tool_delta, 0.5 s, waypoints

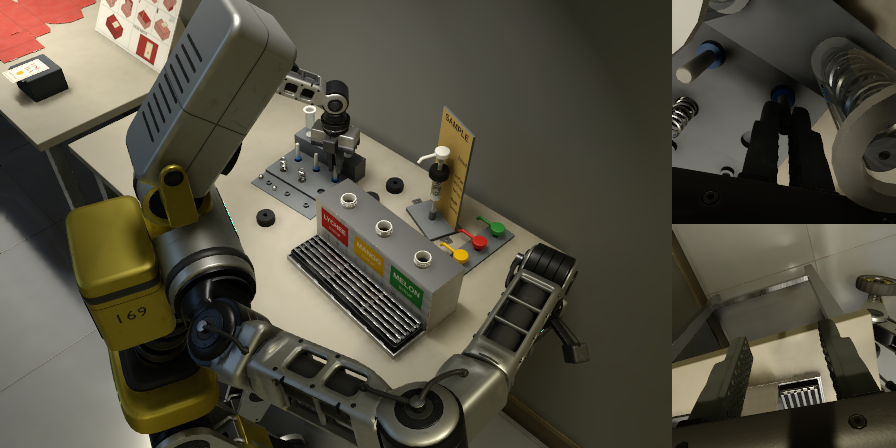R 273 819 505, 0 100 0, -76 0 -65, 50. L -3 1003 1175, 0 100 0, 94 0 -35, 9. Base. Camera 1062, 0 72 70, 100 0 0

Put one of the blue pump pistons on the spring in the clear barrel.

L503501430500500498497 B500500500
